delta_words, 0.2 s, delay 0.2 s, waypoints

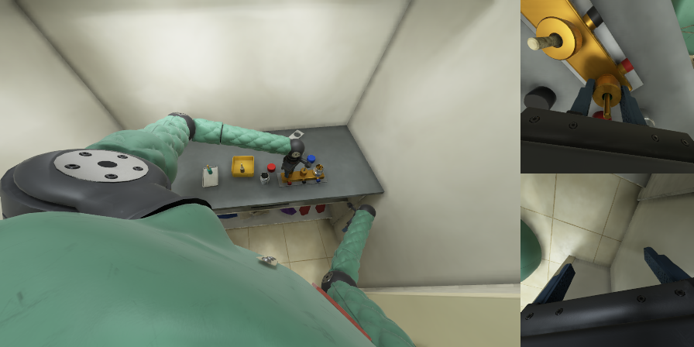R 569 1100 351, 0 100 0, 78 0 62, 110. L 162 813 553, 0 100 0, -69 0 -73, 39. Base. Head 34 55. Camera 1677, 0 83 56, 100 0 0

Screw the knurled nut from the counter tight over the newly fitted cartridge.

R right 0 L right 0 cw 1 open 15 B500500500
